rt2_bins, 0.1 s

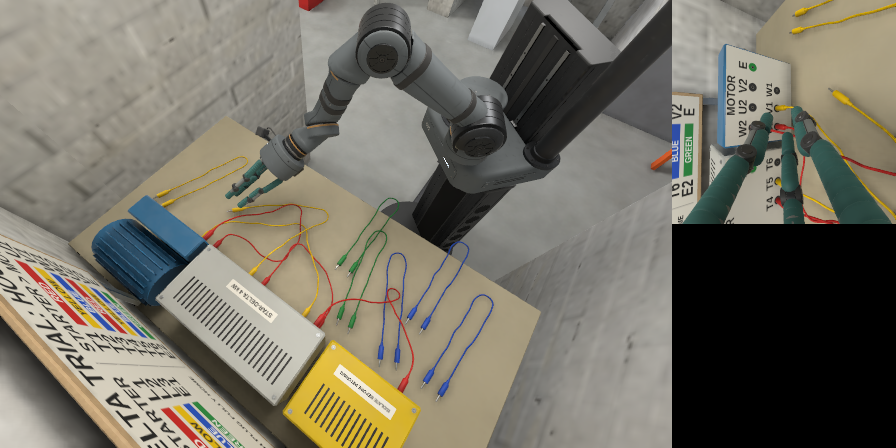R 717 45 135, 82 14 -55, -13 -90 -42, 30. Base. Camera 586 518 831, -13 -43 -90, -97 25 3

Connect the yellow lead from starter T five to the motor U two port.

0 129 124 121 128 129 123 196 128 128 128
